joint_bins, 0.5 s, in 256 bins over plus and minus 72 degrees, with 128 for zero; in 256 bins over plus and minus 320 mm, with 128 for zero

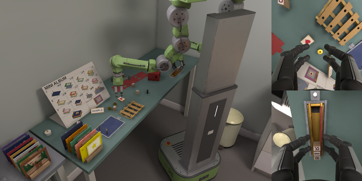R joints -14 -18 54 50 33 -103 15, 446 -104 41, 0 1 -100, 86 52 0, 34, tips 18 -25 147, 18 25 147, -18 25 146, -18 -24 146. L joints 66 -13 36 77 136 125 51, 228 535 90, -1 0 -100, -95 33 1, 39, tips 18 28 147, 18 -28 146, -18 -28 147, -18 27 146. Torso joints 841. Base. Camera -915 880 925, 76 -32 -56, -40 -92 -2

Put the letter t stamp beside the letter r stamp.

136 118 142 133 133 116 149 79 128 128 128 128 128 128 128 128 128 128 128 128 95 136 123 123 129 124 136 79 128 128 128 128 128 128 128 128 128 128 128 128 128 128 128 128
